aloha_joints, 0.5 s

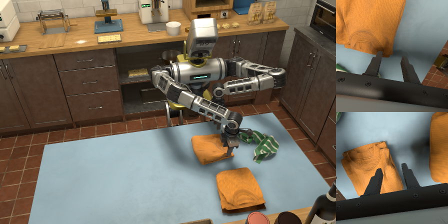R joints 105 -5 -115 55 -56 83 -37, 489 41 908, -14 0 -99, 99 0 -14, 43. L joints 106 25 -101 130 -90 79 15, 303 50 908, 14 0 -99, -99 0 -14, 43. Torso joints 348. Base. Camera 1424 -397 1932, -78 12 -62, 18 98 -2
[1.850, 0.431, -1.765, 2.272, -1.563, 1.385, 0.261, 0.39, 1.827, -0.092, -2.016, 0.962, -0.971, 1.441, -0.649, 0.39, 0.348, 0.000, 0.000, 0.000]

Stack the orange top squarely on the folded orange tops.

[1.782, 0.413, -1.806, 2.163, -1.562, 1.354, 0.173, 0.39, 1.853, -0.057, -2.070, 1.157, -1.014, 1.283, -0.535, 0.39, 0.347, 0.000, 0.000, 0.000]
